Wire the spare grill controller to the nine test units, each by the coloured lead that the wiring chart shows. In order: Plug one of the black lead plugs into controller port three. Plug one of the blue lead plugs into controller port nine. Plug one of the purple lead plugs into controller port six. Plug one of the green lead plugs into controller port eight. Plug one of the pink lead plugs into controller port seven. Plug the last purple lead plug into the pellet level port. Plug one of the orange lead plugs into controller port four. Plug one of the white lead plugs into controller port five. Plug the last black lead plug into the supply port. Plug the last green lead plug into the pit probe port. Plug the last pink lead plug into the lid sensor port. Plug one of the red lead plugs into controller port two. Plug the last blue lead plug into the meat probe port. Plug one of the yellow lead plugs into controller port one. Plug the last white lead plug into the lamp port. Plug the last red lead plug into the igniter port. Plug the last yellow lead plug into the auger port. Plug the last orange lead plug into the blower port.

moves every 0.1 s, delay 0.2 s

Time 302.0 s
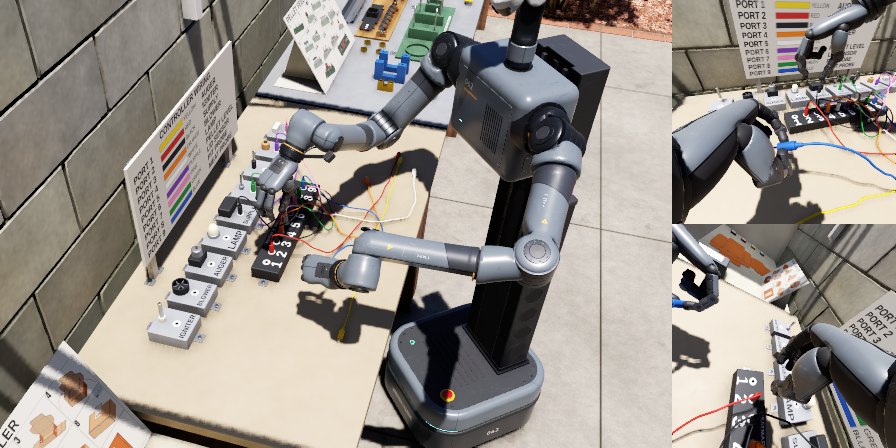C541 R471789591490599493435488425025t517526624i525567625m506568625r487540567e541785676 L500802555510578561597505477000t516466607i525445609m506455564r486457556e608753514

R522465494508491510500 L498485520519503498500
R522470494508491510500 L498488522519503499500
R522478494509491510500 L498489522519502499500
R522484494509491510500 L498489522519502498500t504490496e493513512
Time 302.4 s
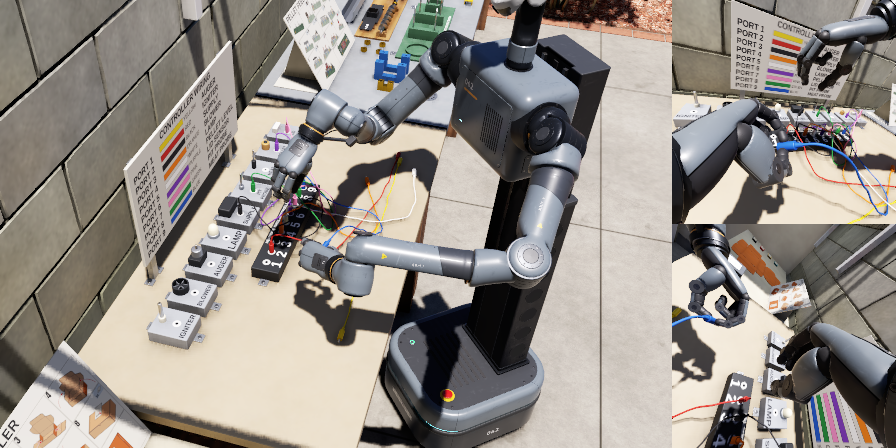C541 R480772589474597502448488415025t517526624i525567624m506568625r487540567e536781674 L500794564514558580596510475000t516466607i525445609m506455564r486457556e605758517

R522487495508491510500 L498489523519503498500e492512513
R522489495508491510500 L498489524519503499500
R522489495508491510500 L498489524518502499500
R522489495508492510500 L498489523518502499500
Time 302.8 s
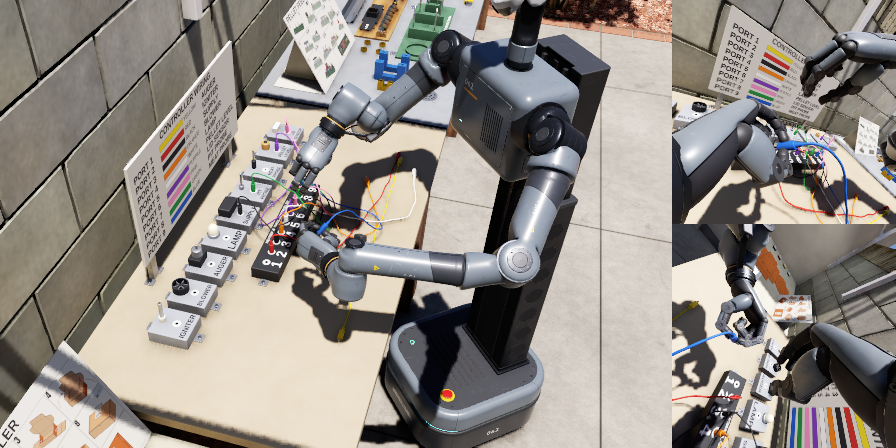C541 R489765587459591509462492408025t517526624i525567624m506568625r487540567e532778674 L499788575519533593596516475000t516466607i525445609m506455564r486457556e601765522

R521490495508492509500 L499489522518503499500
R519491495507492509500 L499490521517503499500
R515493496505494507500 L499493516513502499500
R509496498503496504500 L499496511508501499500
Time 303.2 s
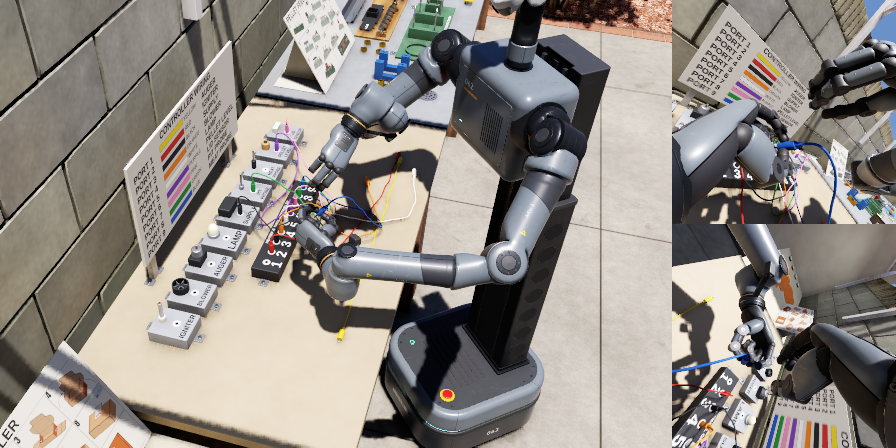C541 R497761585446583513473497404025t517526624i525567624m506568625r487540567e529775672 L498782584522510597595521476000t516466607i525445609m506455564r486457556e598772530

R504498499502498501500 L500498505504500499500
L500499501
R501500499500500500500
hold
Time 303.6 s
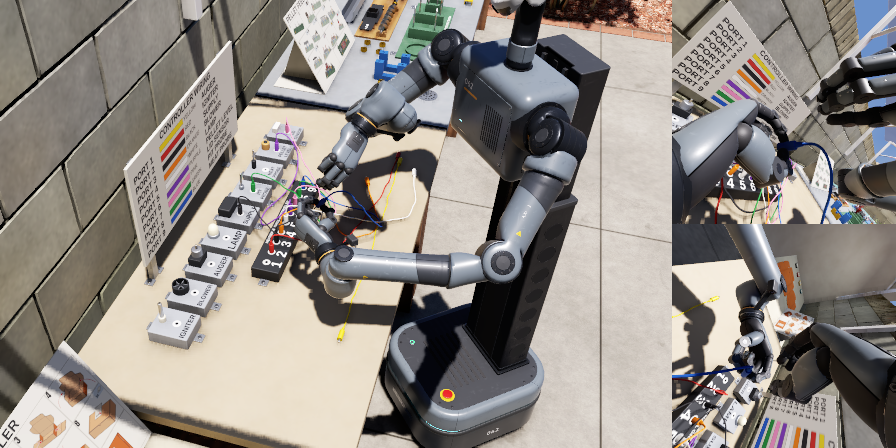C541 R501759584439578514479501402025t517526624i525567624m506568625r487540567e528773672 L498780589524496597595522478000t516466607i525445609m506455564r486457556e596775535

hold
R500500501
B500500499
B497500489
B492500472
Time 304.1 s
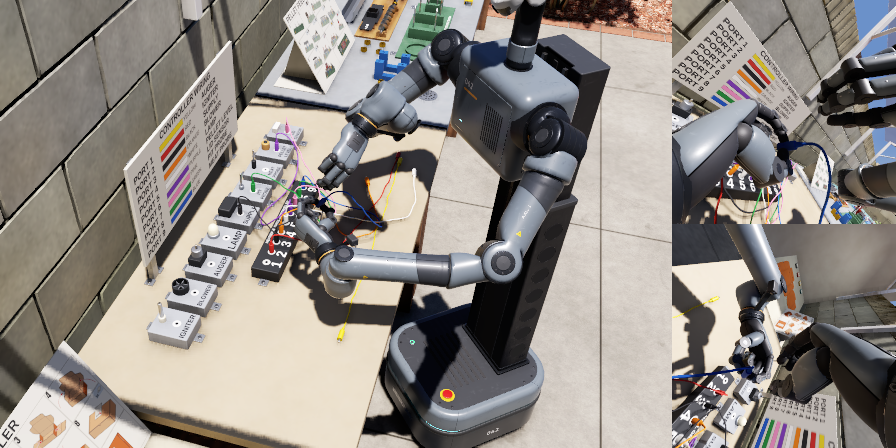C541 R501759584439578514479501402025t517526624i525567624m506568625r487540567e528773671 L498779589524496597595522478000t516466607i525445609m506455564r486457556e596775534

R500499502 L500500502 B487501453
L501499505 B485501441
B484501441
B486501450
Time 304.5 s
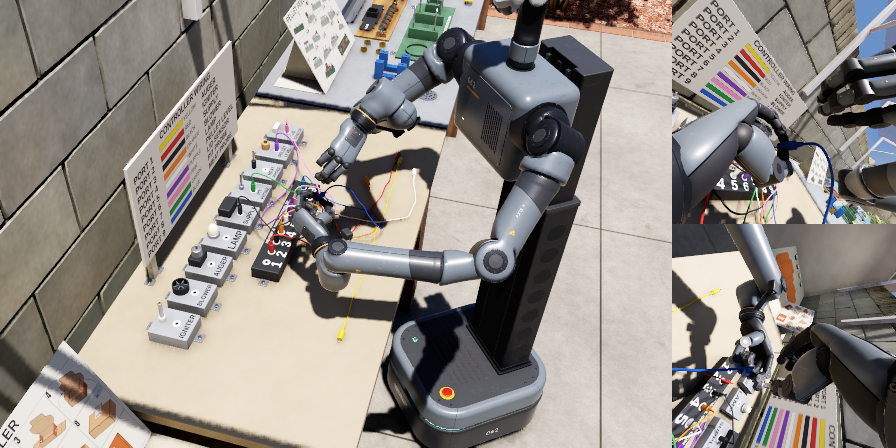C541 R500759593440578519472502404025t517526624i525567624m506568625r487540567e533773679 L497780598530495595593522471000t516466607i525445609m506455564r486457556e592775538

B490500465
B496500485
R499501496 L499501496
hold
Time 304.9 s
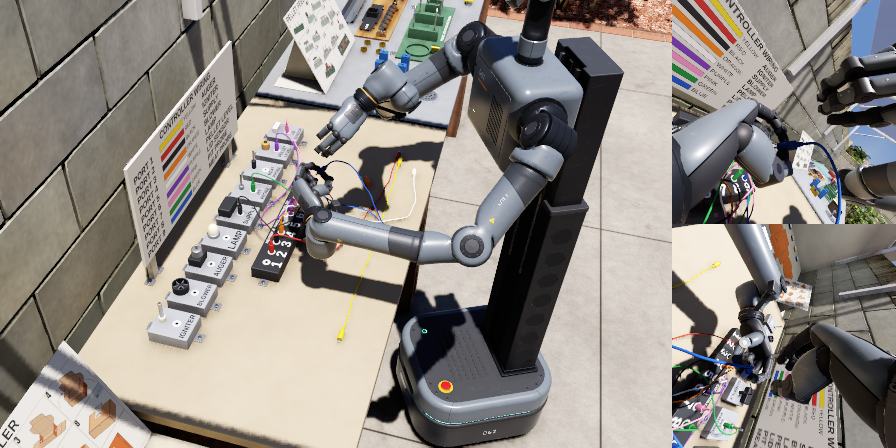C541 R501758617443578527458501409025t517526624i525567624m506568625r487540567e547773695 L499779622545496589587522457000t516466607i525445609m506455564r486457556e582775546

hold
hold
hold
hold
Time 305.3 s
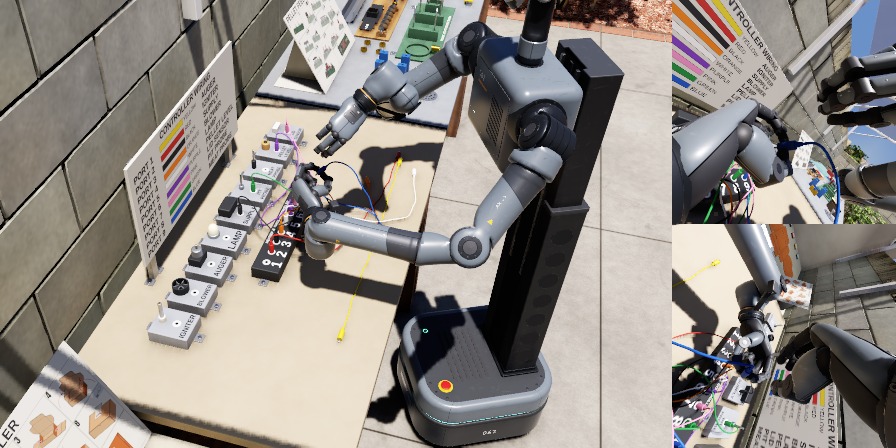C541 R501759616444578527458501409025t517526624i525567624m506568625r487540567e547773695 L498780621545496589587522457000t516466607i525445609m506455564r486457556e583775546

R500500500 Lt504489495
hold
hold
hold
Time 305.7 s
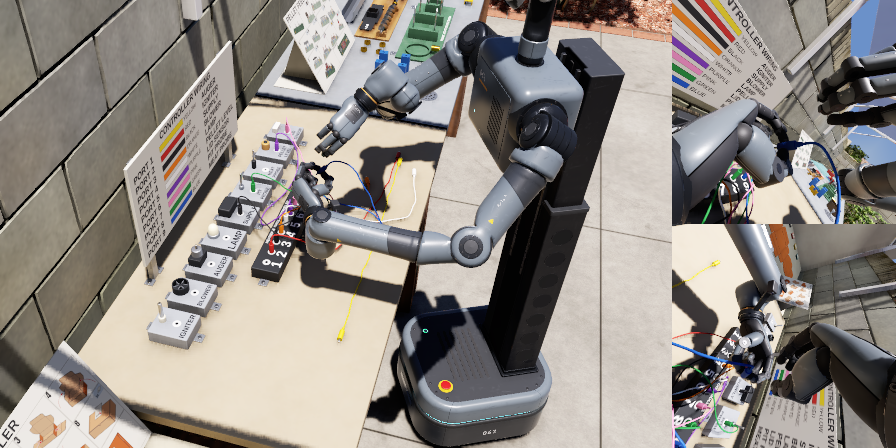C541 R501758616444578527458501409025t517526624i525567624m506568625r487540567e547773695 L499780621545496589587522457000t516466607i525445609m506455564r486457556e583775546

R500506501
R499513501
R497520501500501499500
R496525501
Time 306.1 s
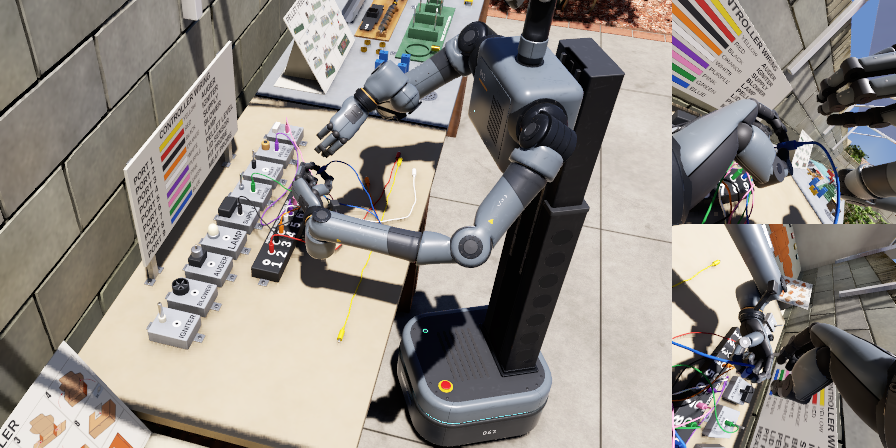C541 R501759616444578527458501409025t517526624i525567624m506568625r487540567e547773696 L499780622545496589587522457000t517466607i525445609m506455564r486457556e583775546

R497525501
R499522501501501500500
R501517500
R502513499500500500500
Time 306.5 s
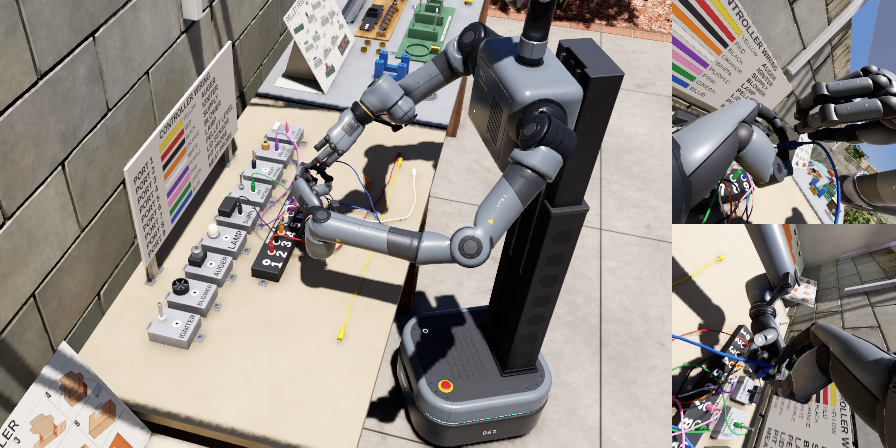C541 R500769617445578528457502410025t517526624i525567624m506568625r487540567e551777699 L498780622545496589587522457000t517466607i525445609m506455564r486457556e583775546

R502509499
R501506499
hold
hold
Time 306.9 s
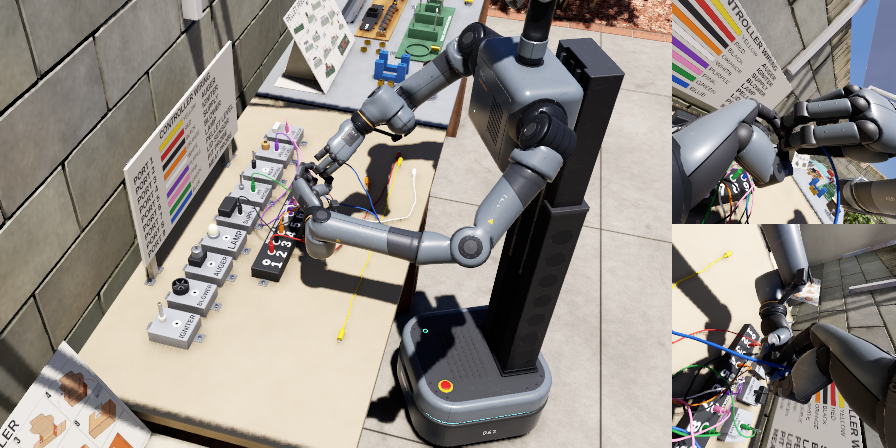C541 R500775617445578529456502410025t517526624i525567624m506568625r487540567e553779701 L499780622545496589587522457000t517466607i525445609m506455564r486457556e583775546

R501500500
hold
R500500501
hold
Rt500505500i500496500m500495500
hold
Rt500505500i500495500m500495500
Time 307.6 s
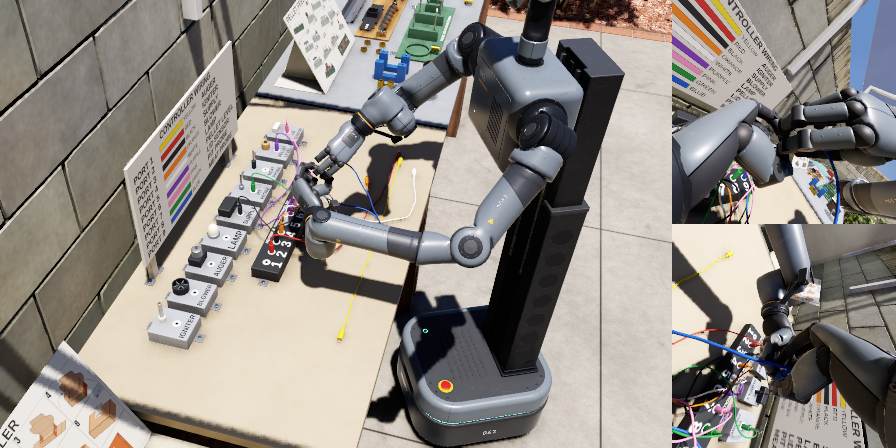C541 R500776617445578529457502410025t517526624i525567624m506568625r487540567e554779701 L499780622545496589587522457000t517466607i525445609m506455564r486457556e583775546

R500499500t500504500i500495500m500495500
Rt500504500i500495500m500495500 Lt505490495i499511493
Rt500504500i500495500m500495500
R500500500t500499500i500495500m500495500
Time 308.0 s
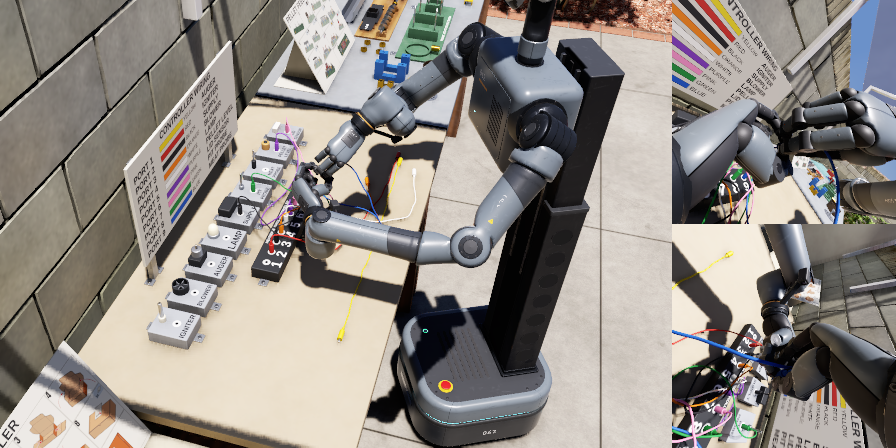C541 R500776617445578529457502410014t517531624i525562625m506561625r487540567e553779701 L499780622545496589587522457000t517466607i525445609m506455564r486457556e583775546

Rt500499500i499494500m500495500
Ri499493500m500494500
Rt500505499i500497499m500498499
Rt501513496i500496497m500496497r500500498
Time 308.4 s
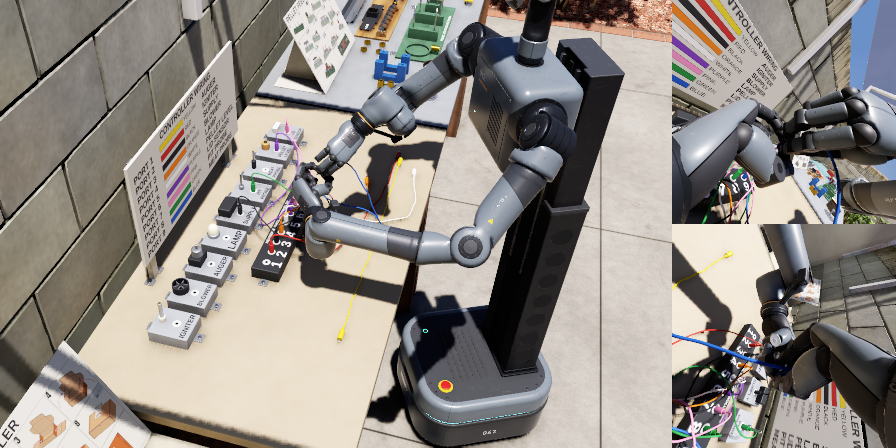C541 R500776616445578528457502410009t517532624i524557625m506556625r487540567e553779701 L499780622545496589587522457000t518467607i525445609m506455564r486457556e583775546

Rt502520493i500493496m500494495r500500497
Rt502517495m500493496r500500497
Rt501511497i499493498m500494497r500500497
Rm500493497r500500497
